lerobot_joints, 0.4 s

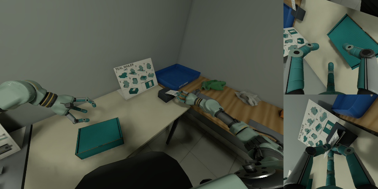R joints 14 59 -17 81 135 -27 115, 605 -460 910, 90 37 -24, -22 -9 -97, 0, tips 0 -9 146, 6 3 145, -6 3 146. L joints 80 57 -73 109 128 -78 62, 488 170 1022, 12 -60 -79, -97 8 -21, 71, tips 0 43 147, 38 -22 147, -38 -21 147. Torso joints 370. Base. Camera 107 -23 1414, 74 -19 -65, -25 -97 0
{"right_j1.pos": 13.7, "right_j2.pos": 58.8, "right_j3.pos": -16.9, "right_j4.pos": 80.7, "right_j5.pos": 135.3, "right_j6.pos": -26.5, "right_j7.pos": 114.6, "right_grip.pos": 0, "right_thumb_x.pos": 0.0, "right_thumb_y.pos": -8.8, "right_thumb_z.pos": 146.4, "right_index_x.pos": 5.7, "right_index_y.pos": 3.3, "right_index_z.pos": 145.4, "right_middle_x.pos": -6.0, "right_middle_y.pos": 3.3, "right_middle_z.pos": 146.0, "left_j1.pos": 80.1, "left_j2.pos": 57.0, "left_j3.pos": -73.2, "left_j4.pos": 109.3, "left_j5.pos": 127.8, "left_j6.pos": -78.3, "left_j7.pos": 62.2, "left_grip.pos": 50, "left_thumb_x.pos": 0.0, "left_thumb_y.pos": 43.5, "left_thumb_z.pos": 146.8, "left_index_x.pos": 37.9, "left_index_y.pos": -21.8, "left_index_z.pos": 146.9, "left_middle_x.pos": -37.8, "left_middle_y.pos": -21.4, "left_middle_z.pos": 146.9, "t1.pos": 369.7, "forward.pos": 0.0, "left.pos": 0.0, "turn_left.pos": 0.0}

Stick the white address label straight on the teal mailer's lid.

{"right_j1.pos": 12.9, "right_j2.pos": 68.2, "right_j3.pos": -19.7, "right_j4.pos": 88.4, "right_j5.pos": 134.7, "right_j6.pos": -21.6, "right_j7.pos": 122.1, "right_grip.pos": 0, "right_thumb_x.pos": 0.0, "right_thumb_y.pos": -0.5, "right_thumb_z.pos": 141.8, "right_index_x.pos": -3.5, "right_index_y.pos": -2.3, "right_index_z.pos": 139.4, "right_middle_x.pos": 4.0, "right_middle_y.pos": -2.4, "right_middle_z.pos": 139.8, "left_j1.pos": 80.1, "left_j2.pos": 57.0, "left_j3.pos": -73.2, "left_j4.pos": 109.2, "left_j5.pos": 127.8, "left_j6.pos": -78.3, "left_j7.pos": 62.2, "left_grip.pos": 50, "left_thumb_x.pos": 0.0, "left_thumb_y.pos": 43.2, "left_thumb_z.pos": 146.7, "left_index_x.pos": 38.3, "left_index_y.pos": -21.4, "left_index_z.pos": 146.8, "left_middle_x.pos": -38.0, "left_middle_y.pos": -21.4, "left_middle_z.pos": 146.9, "t1.pos": 369.7, "forward.pos": 0.1, "left.pos": 0.0, "turn_left.pos": 0.0}
